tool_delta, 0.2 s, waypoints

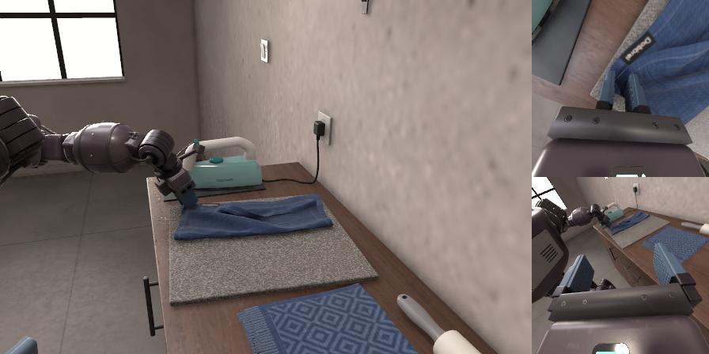R -215 230 225, 24 7 97, 97 8 -24, 94. L -202 493 1003, 33 91 26, 60 1 -80, 19. Camera 1395, 0 39 92, 100 -1 0

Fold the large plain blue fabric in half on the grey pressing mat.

R501500500501500500500 L499500500500500500500
